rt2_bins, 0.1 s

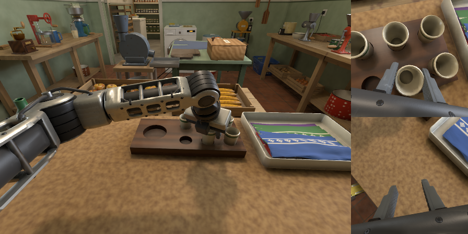R 376 -265 934, 12 40 -91, 95 -30 0, 46. L 557 27 841, 48 -13 -87, -27 -96 0, 43. Base. Head 15 33. Camera 126 23 1167, 81 22 -54, 26 -97 0

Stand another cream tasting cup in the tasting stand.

0 128 128 128 128 128 128 148 127 128 126 128 128 128 163 128 128 128 128 128
